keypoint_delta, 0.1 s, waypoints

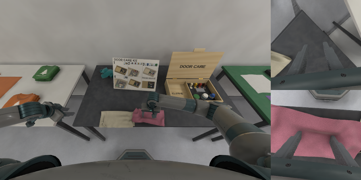R 109 756 319, 0 100 0, -100 0 9, 80. L -462 629 296, 0 91 42, -82 -24 53, 42. Base. Head 0 52. Camera 771, 0 79 62, 100 0 0

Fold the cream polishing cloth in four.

R497504500496500500505501499 L502501499498498502498499502 B500500500 E501500
